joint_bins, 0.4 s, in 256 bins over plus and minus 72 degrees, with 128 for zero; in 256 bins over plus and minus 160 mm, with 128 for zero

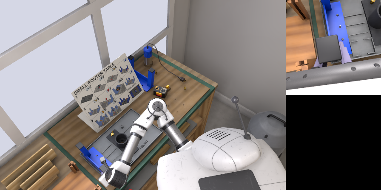R joints -18 110 -91 129 -108 96 108, 400 429 108, 54 28 -79, 60 -78 14, 28. Torso joints 617. Base. Camera -170 291 1392, 62 -8 -78, -17 -98 -4

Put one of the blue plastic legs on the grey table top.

128 128 128 128 128 128 128 117 128 128 128 128
